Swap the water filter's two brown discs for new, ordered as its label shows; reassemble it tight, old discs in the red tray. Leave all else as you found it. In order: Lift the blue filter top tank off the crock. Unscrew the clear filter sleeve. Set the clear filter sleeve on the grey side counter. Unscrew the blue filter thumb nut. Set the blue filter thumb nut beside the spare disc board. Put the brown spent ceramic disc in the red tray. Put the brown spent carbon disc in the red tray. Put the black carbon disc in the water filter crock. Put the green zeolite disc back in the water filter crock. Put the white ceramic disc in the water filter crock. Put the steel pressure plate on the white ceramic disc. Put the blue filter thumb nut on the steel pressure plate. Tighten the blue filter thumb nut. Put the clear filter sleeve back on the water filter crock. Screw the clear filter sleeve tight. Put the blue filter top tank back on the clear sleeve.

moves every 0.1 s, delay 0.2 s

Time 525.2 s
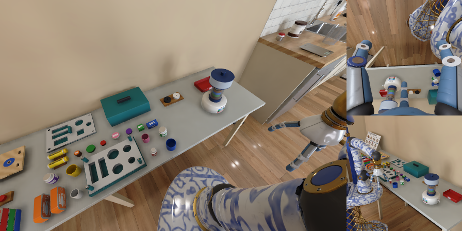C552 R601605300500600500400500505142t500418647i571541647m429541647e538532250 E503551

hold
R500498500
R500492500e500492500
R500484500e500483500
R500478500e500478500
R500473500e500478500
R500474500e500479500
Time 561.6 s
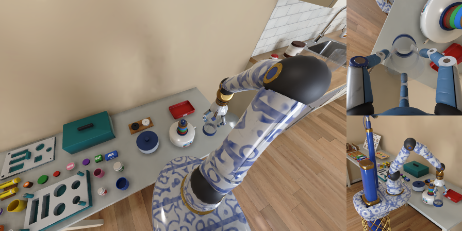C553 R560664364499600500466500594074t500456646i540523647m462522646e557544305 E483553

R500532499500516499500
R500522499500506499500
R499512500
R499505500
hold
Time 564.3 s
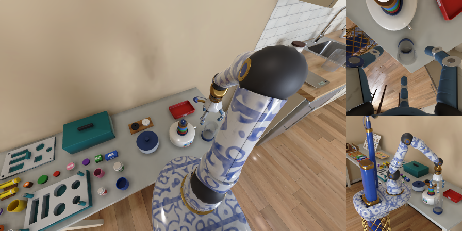C553 R548651363500600500578500562100t500442646i550529647m450529646e540537300 E483553

R463490499499553501500
R463494500499552501500
R462500500500552501500
R464509500500552501500
R469516500500550500500e495503513
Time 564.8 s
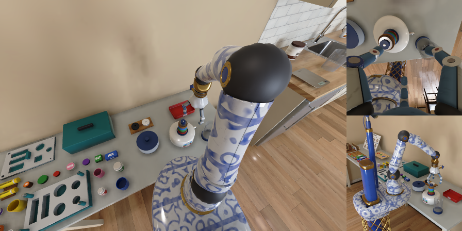C553 R528644363500600500595500469100t500442646i550529647m450529646e530535297 E483553

R480520500500538500500e497504515
R491520500500523501500
R497512499500510501500
R499504499500503500500
hold
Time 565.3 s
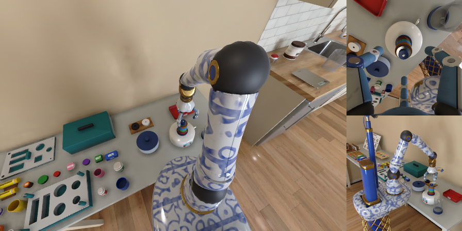C553 R514653363500600500547500412100t500442646i550529647m450529646e527537303 E483553

hold
hold
R500508500t500508500i496497500m505497500
R500516500t500513500i491495500m510494500
R500518500t500513500i490494500m511494500
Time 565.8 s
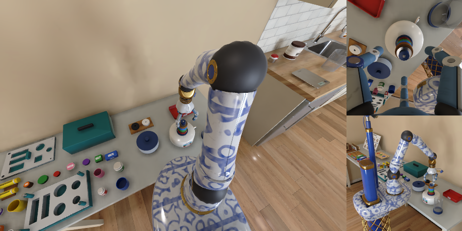C553 R514654363500600500545500411100t500442646i550529647m450529646e526537303 E483553

R500515500t500509500i490494500m511494500
R500508500t500510500i490494500m510494500
Rt500511500i490494500m510494500
Rt500512500i489494500m510494500
Rt500502500i495497499m504498500
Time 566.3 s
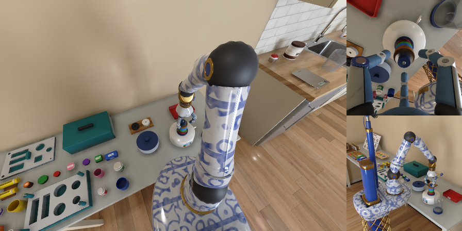C553 R514661363500600500545500411066t500460646i536521647m465520647e526539309 E483553

Rt500509498i487493496m512493497
Rt500503500i497498500m503498500
Rt500506499i493496498m507496498
Rt500499501i502501501m498501501
Rt500501501i500500501m500500501
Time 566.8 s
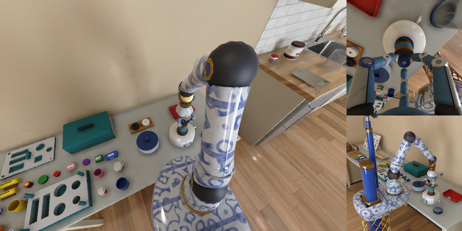C553 R514661363500600500545500411039t500472646i523513645m476514645e526539309 E483553

Rt500503501i499499502m502499502
Rt500504500m503498501
Rt500505500i496498500m504498500
Rt500505500i495497500m505497500
Rt500505500i495497500m505497500
Rt500505500i495497500m505497500
Rt500501499i499499499m501499499
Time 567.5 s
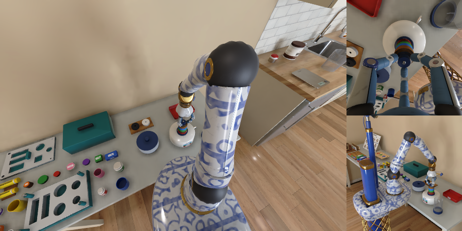C553 R514661363500600500545500411029t500478647i520511647m480511647e526539309 E483553

Rt500510495i487493493m513493493
Rt500519490i476486485m524486485
Rt500526486i469482478m531482478
Ri470483479
Rm529482479
hold
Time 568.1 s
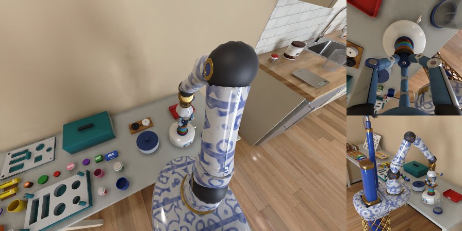C553 R514661363500600500545500411023t500480646i517509646m484511646e526539309 E483553

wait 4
R500498500
hold
Ri470484479m528481479
hold
hold
R500499500500497500500
R500500500500494500500
R500500500500491500500
R500500500500488500500
R500500499500486500500
